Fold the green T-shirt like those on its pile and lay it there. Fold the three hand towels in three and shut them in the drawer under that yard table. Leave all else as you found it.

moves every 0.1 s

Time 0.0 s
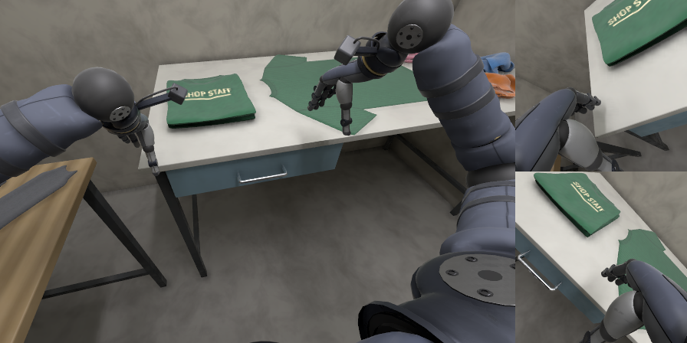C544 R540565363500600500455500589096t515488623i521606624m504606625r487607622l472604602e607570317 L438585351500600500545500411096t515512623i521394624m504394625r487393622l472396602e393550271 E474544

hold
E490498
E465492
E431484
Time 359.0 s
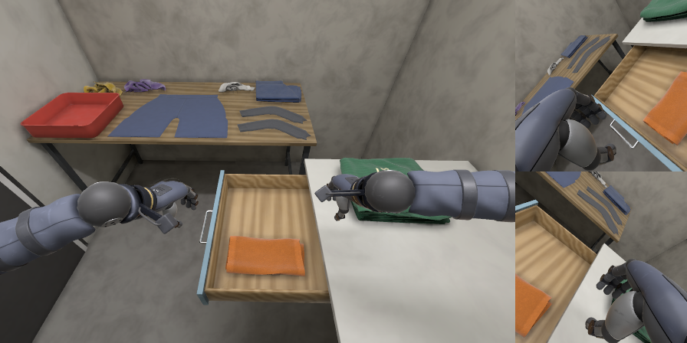C545 R552619338500600504497496600046t515517624i521577625m504577625r487578622l472581609e626548283 L453619331505599509460510409039t515480624i521426625m504426625r487425622l472422609e371580262 E500545

R516489493503502500500e512496480 L481489489503501499500
R511493495501501500500 L486493492
R506497498500501500500 L493497496
L498500500500500500500
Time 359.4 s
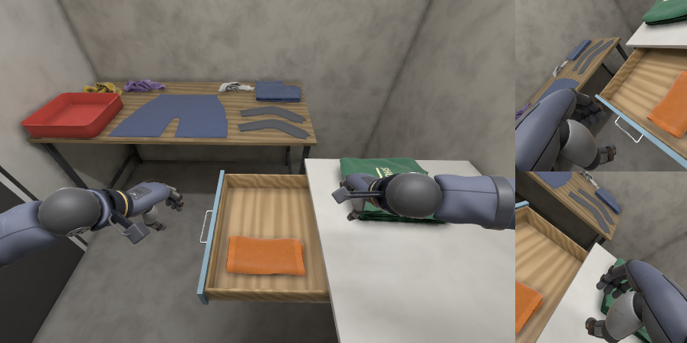C545 R558615336500600507499493600046t515517624i521577625m504577625r487578622l472581609e630547276 L447615327506599512459513410039t515480624i521426625m504426625r487425622l472422609e367572254 E500545

hold
hold
hold
B500500497
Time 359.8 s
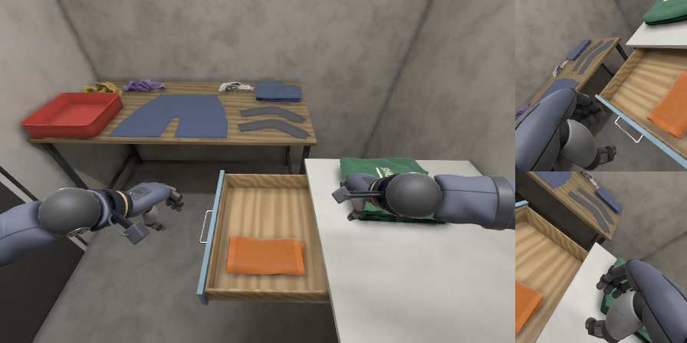C545 R558615336500600507499493600046t515517624i521577625m504577625r487578622l472581609e630547276 L447615327506599512459513410039t515480624i521426625m504426625r487425622l472422609e367572254 E500545

B499500491
L500500500 B498500483
B498500476
B497500471
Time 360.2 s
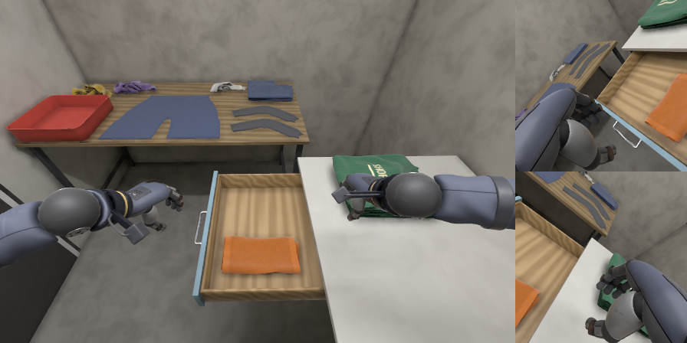C545 R558615336500600506499494600046t515517624i521577625m504577625r487578622l472581609e630547276 L447616327506599512459514410039t515480624i521426625m504426625r487425622l472422609e367572254 E500545

L501500500 B496500465
L501500500 B496500459
R501499499 B496500453
B495500448
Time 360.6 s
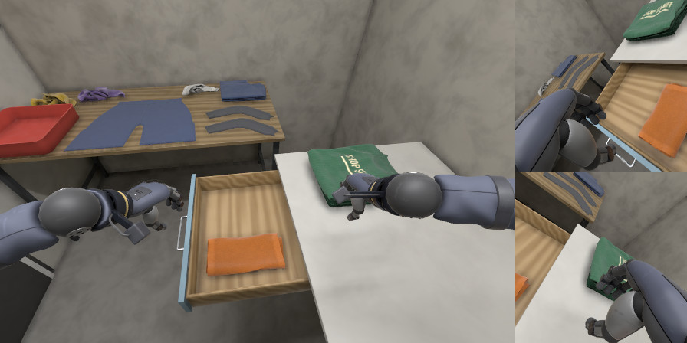C545 R558615336500600506499494600046t515517624i521577625m504577625r487578622l472581609e630547276 L447616327506599512459513410039t515480624i521426625m504426625r487425622l472422609e367572254 E500545

B494500443
B493500438
B493500434
B493500430
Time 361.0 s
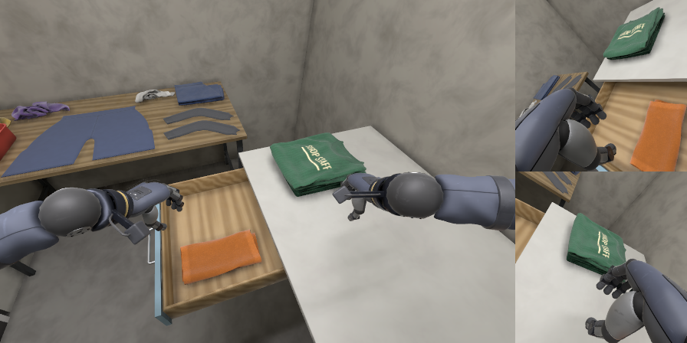C545 R558615336500600506499494600046t515517624i521577625m504577625r487578622l472581609e630547275 L447616327506599512459513410039t515480624i521426625m504426625r487425622l472422609e367572254 E500545

L501500500500501500500 B493501427
R501501500 B492501424
B492501422
B492501420
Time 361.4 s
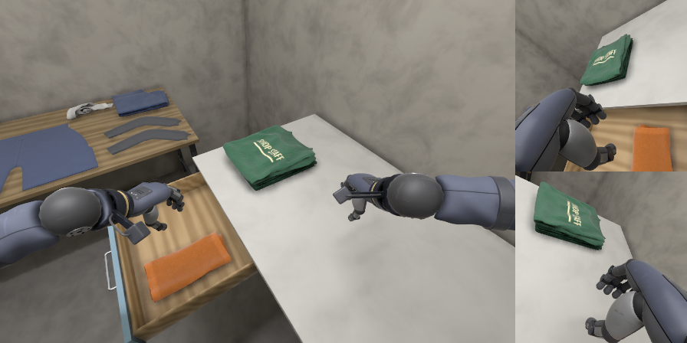C545 R558615336500600506499494600046t515517624i521577625m504577625r487578622l472581609e630547275 L447616327506599512458513410039t515480624i521426625m504426625r487425622l472422609e367572254 E500545

R500499499 L500499500 B492501418
B491501417
B491501417
B492501418
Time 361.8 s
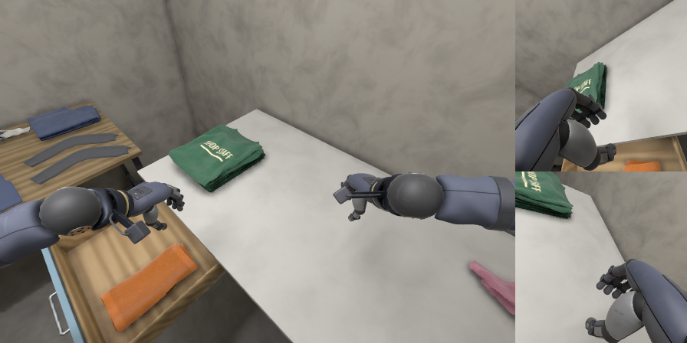C545 R558615335500600506499494600046t515517624i521577625m504577625r487578622l472581609e630547275 L447615327506599512458513410039t515480624i521426625m504426625r487425622l472422609e367572254 E500545

B492501418
B492501419
B492501421
B492501424
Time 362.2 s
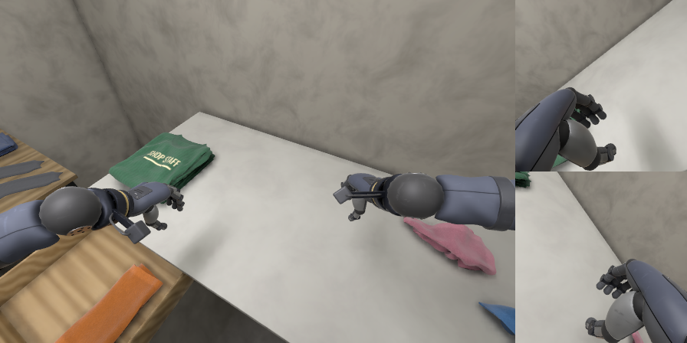C545 R558615336500600506499494600046t515517624i521577625m504577625r487578622l472581609e630547275 L447615327506599512458513410039t515480624i521426625m504426625r487425622l472422609e367572254 E500545

B492501426
B493501429
B494501433
L499500500 B494501437
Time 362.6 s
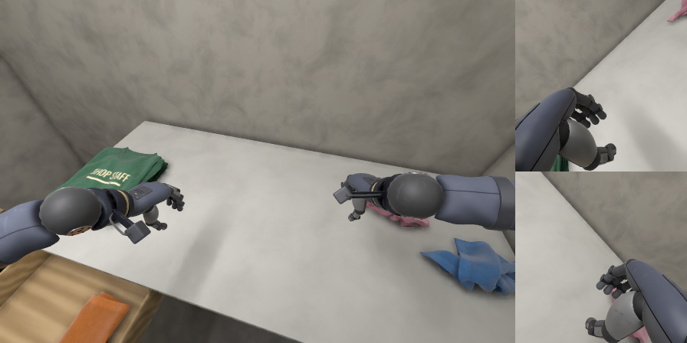C545 R558615336500600507499493600046t515517624i521577625m504577625r487578622l472581609e630547275 L447615328506599512458513410039t515480624i521426625m504426625r487425622l472422609e367572255 E500545

B494501441
R499500500 B494501446
B495501452
B496500457
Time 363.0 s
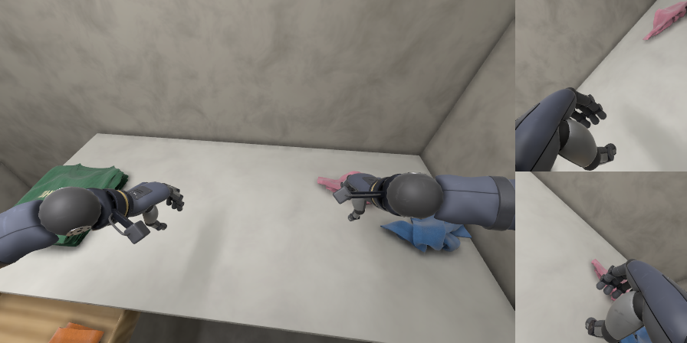C545 R558615336500600507499493600046t515517624i521577625m504577625r487578622l472581609e630547275 L447615328506599512458513410039t515480624i521426625m504426625r487425622l472422609e367572255 E500545

L499501500 B497500463
R499500501 B497500468
B497500474
B498500481
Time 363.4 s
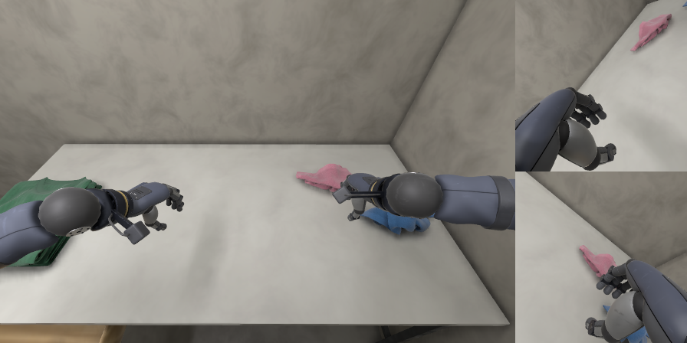C545 R558615336500600506499494600046t515517624i521577625m504577625r487578622l472581609e630547275 L447616327506599512458513410039t515480624i521426625m504426625r487425622l472422609e367572254 E500545

L499499499 B499500488
R498500501 B500500494
hold
hold
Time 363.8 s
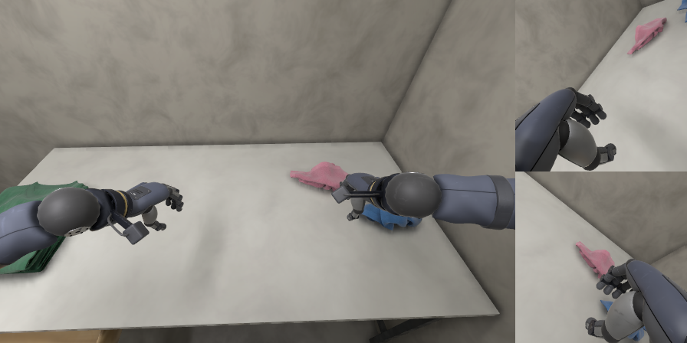C545 R557615336500600507499493600046t515517624i521577625m504577625r487578622l472581609e629547276 L447615327506599512458513410039t515480624i521426625m504426625r487425622l472422609e367572254 E500545

L500500500500499500500
R501500499
hold
hold
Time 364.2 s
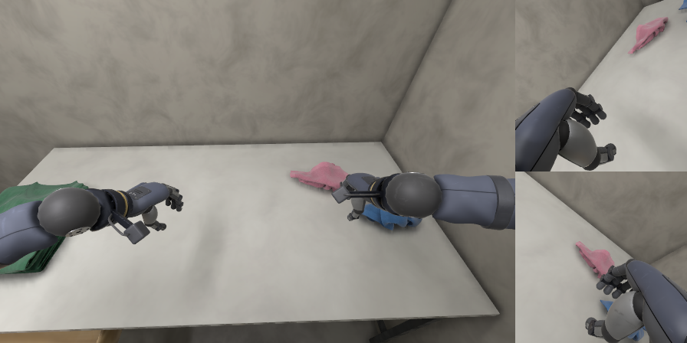C545 R558615336500600507499493600046t515517624i521577625m504577625r487578622l472581609e629547276 L447615327505599512459513410039t515480624i521426625m504426625r487425622l472422609e367572254 E500545

R505503504
R510505509
R516508513
R521511517
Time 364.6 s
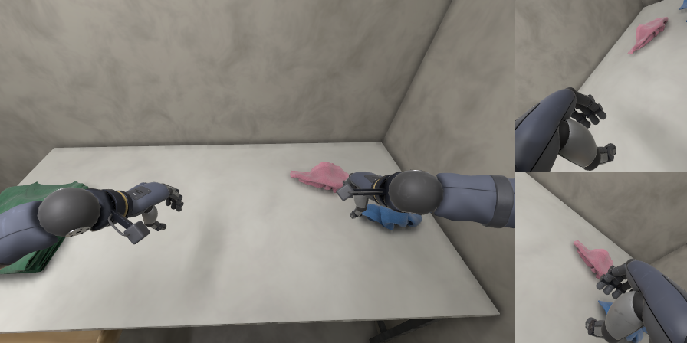C545 R562617339500600506499494600046t515517624i521577625m504577625r487578622l472581609e631548274 L447615327506599512459513410039t515480624i521426625m504426625r487425622l472422609e367572254 E500545

R525513520500499500500
R526514522
R527514523
R527514522500500500500
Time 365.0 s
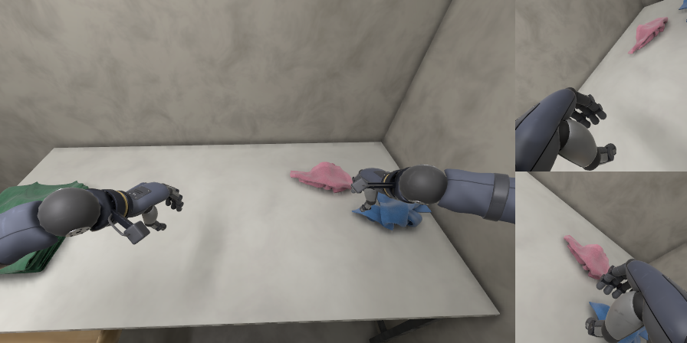C545 R573624349500600506498494600046t515517624i521577625m504577625r487578622l472581609e632550272 L447615327506599512459513410039t515480624i521426625m504426625r487425622l472422609e367572254 E500545

R527514522e499499502
R527514523500499500500
R527514523
R527514522
